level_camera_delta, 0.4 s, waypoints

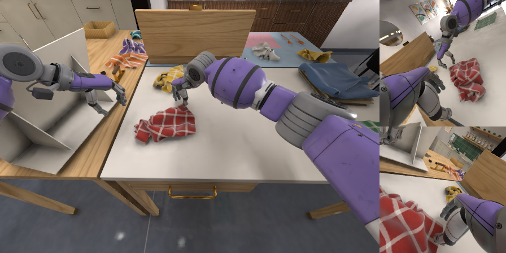R -39 408 481, -1 100 2, -58 -2 82, 41, tips 15 18 125, 21 75 125, 4 75 126, -12 76 121. L -250 327 358, 6 100 6, -70 8 -71, 47, tips 15 -16 124, 21 -78 125, 4 -78 125, -13 -78 122. Base. Head 0 50. Camera 1249, 0 77 64, 100 0 0

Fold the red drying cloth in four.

R509525488500500500501t500500500i500501500m500500500r500500500 L500500500500500500501t500500500i500500500m500500500r500500500 E501499
